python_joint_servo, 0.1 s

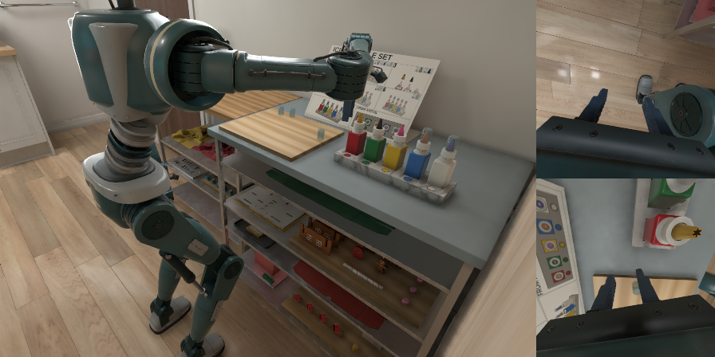R joints 86 50 -82 80 -93 95 104, 535 -321 972, 0 0 -100, -96 -28 0, 36. L joints 26 41 -117 74 -162 28 -86, 144 290 462, -1 0 -100, -1 -100 0, 61. Torso joints 394. Base. Camera -311 -790 1309, 61 59 -53, 70 -71 1
right.servo_j([1.509, 0.864, -1.438, 1.388, -1.626, 1.653, 1.808])
right.gripper.move(0.036)
left.servo_j([0.461, 0.707, -2.035, 1.291, -2.824, 0.490, -1.509])
left.gripper.move(0.061)
torso.move(0.394)
base.move(0.000, 0.000, 0.000)

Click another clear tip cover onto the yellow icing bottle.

right.servo_j([1.475, 0.850, -1.439, 1.521, -1.631, 1.630, 1.954])
